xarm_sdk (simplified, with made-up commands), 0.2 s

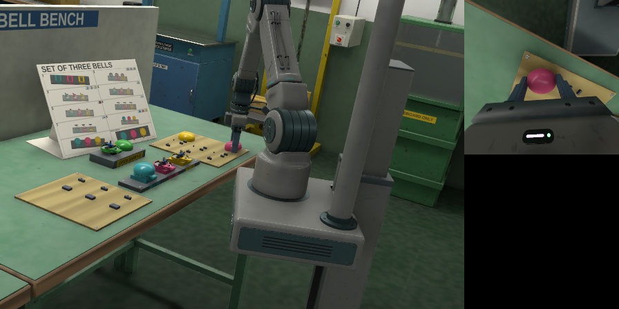R 182 -452 17, 0 -1 -100, -9 100 -1, 58. Base. Camera 225 1330 595, -2 -95 -32, -99 -3 15
arm.set_servo_cartesian([182.4, -452.4, 17.0, -179.5, -0.1, -175.0])
arm.set_gripper_position(447)
base.move(0.0, 0.0, 0.0)

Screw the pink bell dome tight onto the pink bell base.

arm.set_servo_cartesian([182.5, -451.6, 15.1, -180.0, -0.1, -175.0])
arm.set_gripper_position(563)
